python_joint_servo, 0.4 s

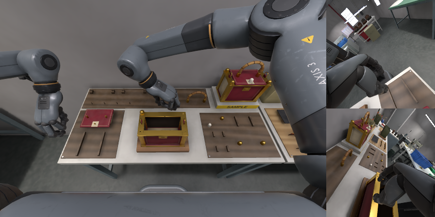R joints 105 25 -106 79 -71 100 -8, 456 -12 958, 0 1 -100, -25 -97 0, 37, tips 16 20 123, 26 74 125, 6 74 124, -13 40 66. L joints 95 97 -116 105 -66 98 17, 352 370 969, 1 0 -100, 100 1 1, 33, tips 16 -22 124, 26 -71 125, 6 -71 124, -13 -40 67. Torso joints 661. Base. Head 0 55. Camera 123 -1 1405, 57 0 -82, 0 -100 0
right.servo_j([1.834, 0.431, -1.841, 1.386, -1.240, 1.754, -0.147])
right.gripper.move(0.037)
right.move_thumb(0.016, 0.020, 0.123)
right.move_index(0.026, 0.074, 0.125)
right.move_middle(0.006, 0.074, 0.124)
right.move_ring(-0.013, 0.040, 0.066)
left.servo_j([1.667, 1.689, -2.033, 1.830, -1.147, 1.705, 0.296])
left.gripper.move(0.033)
left.move_thumb(0.016, -0.022, 0.124)
left.move_index(0.026, -0.071, 0.125)
left.move_middle(0.006, -0.071, 0.124)
left.move_ring(-0.013, -0.040, 0.067)
torso.move(0.661)
base.move(0.000, 0.000, 0.000)
head.move(-0.001, 0.960)

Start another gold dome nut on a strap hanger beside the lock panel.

right.servo_j([1.836, 0.710, -1.948, 1.703, -1.531, 1.584, -0.423])
right.move_thumb(0.016, 0.021, 0.123)
right.move_middle(0.006, 0.073, 0.124)
left.servo_j([1.667, 1.688, -2.033, 1.830, -1.147, 1.705, 0.296])
left.move_index(0.025, -0.071, 0.125)
left.move_ring(-0.013, -0.040, 0.066)
head.move(0.001, 0.960)
